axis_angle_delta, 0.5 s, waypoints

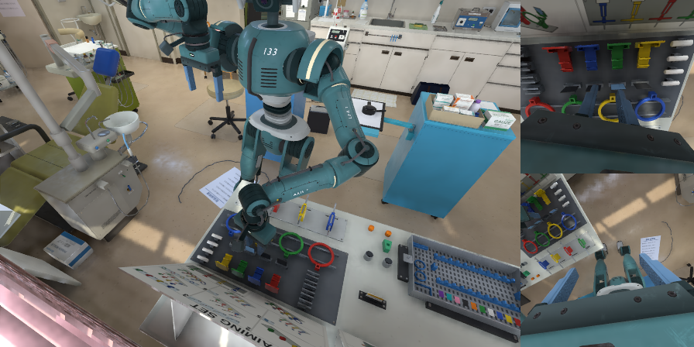R 352 -4 1228, 0 0 -100, 0 -100 0, 110. L 511 311 902, 0 0 -100, -2 -100 0, 33. Base. Camera 780 549 1533, -57 -46 -69, -63 78 0

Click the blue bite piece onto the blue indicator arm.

right position: 0.0 0.0 0.0
left position: 4.6 4.3 -1.8; rotation: 0.03 -0.01 1.00 16.0
base: 0.0 0.0 0.0
